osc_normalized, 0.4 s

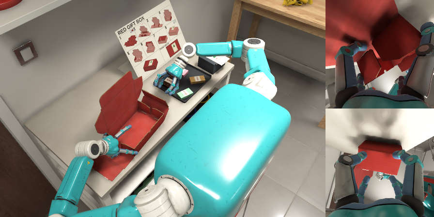R 441 -220 991, 6 80 -60, -82 38 42, 76, tips 0 -45 123, 45 0 123, 0 45 123, -45 0 123. L 406 97 924, 3 -72 -69, 100 4 0, 126, tips 0 93 110, 44 0 122, 0 -77 123, -84 0 117. Base. Camera -148 447 1901, 43 -48 -76, -76 -65 -2

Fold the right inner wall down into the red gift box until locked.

[0.062, -0.028, -0.079, 0.072, -0.031, 0.051, -0.21, 0.000, 0.000, 0.000, 0.000, 0.000, 0.000, 0.000, 0.000, 0.000, 0.000, 0.000, 0.000, 0.002, 0.000, -0.001, 0.000, 0.000, 0.000, -1.00, 0.000, 0.000, 0.000, 0.000, 0.000, 0.000, 0.000, 0.000, 0.000, 0.000, 0.000, 0.000, 0.000, 0.000, 0.000]
